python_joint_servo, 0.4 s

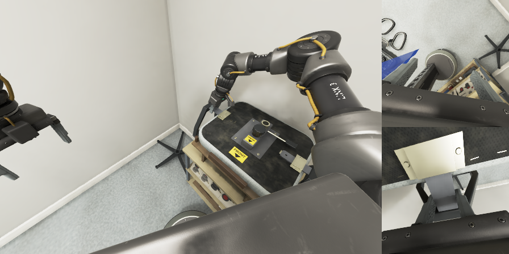R joints 103 32 -123 81 -56 11 114, 640 -301 239, 16 8 -98, -46 89 -1, 40. L joints 146 37 -129 130 -72 38 -135, 380 314 452, -12 13 -99, 81 -56 -17, 110. Torso joints 811. Base. Head -15 50. Camera 127 -20 752, 62 -17 -77, -26 -97 0
right.servo_j([1.796, 0.554, -2.154, 1.408, -0.972, 0.184, 1.984])
right.gripper.move(0.040)
left.servo_j([2.552, 0.650, -2.255, 2.268, -1.255, 0.659, -2.357])
left.gripper.move(0.110)
torso.move(0.811)
base.move(0.000, 0.000, 0.000)
head.move(-0.261, 0.872)

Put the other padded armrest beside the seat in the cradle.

right.servo_j([1.826, 0.599, -2.180, 1.499, -0.967, 0.167, 2.004])
right.gripper.move(0.050)
left.servo_j([2.552, 0.651, -2.255, 2.270, -1.254, 0.657, -2.354])
